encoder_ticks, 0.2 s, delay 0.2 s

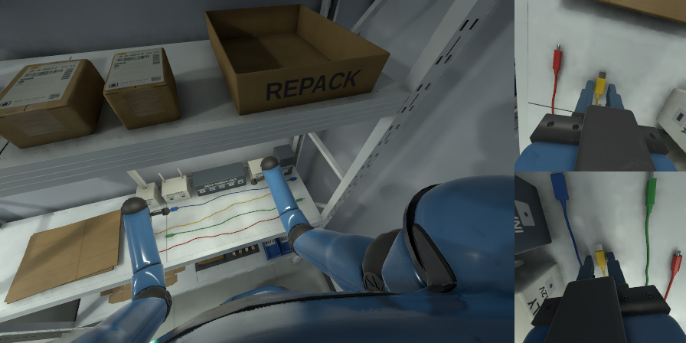R joints 0 19 76 -12 -95 85, 559 -259 18, 1 -20 -98, -100 -8 0, 27. L joints 11 13 85 -12 -97 82, 507 344 18, -2 21 -98, 100 8 0, 27. Torso joints 789. Base. Camera 103 -22 828, 58 -18 -79, -29 -96 0
2045,2269,2913,1914,972,3012,27,2172,2198,3015,1912,946,2980,27,789,0,0,2048

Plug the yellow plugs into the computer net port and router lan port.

2045,2268,2907,1915,980,3013,0,2172,2197,3009,1912,955,2981,0,789,0,0,2048
